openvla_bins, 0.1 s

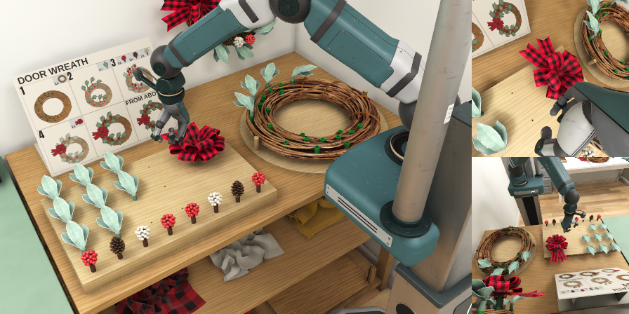R -185 -32 1319, -40 89 20, 60 9 80, 13, tips 17 27 106, 17 67 108, 6 43 74. Base. Camera 940, -3 -77 -64

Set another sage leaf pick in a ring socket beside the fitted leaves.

115 139 118 128 114 119 35 128 128 128 128 128 128 128 128 128 128 128 128
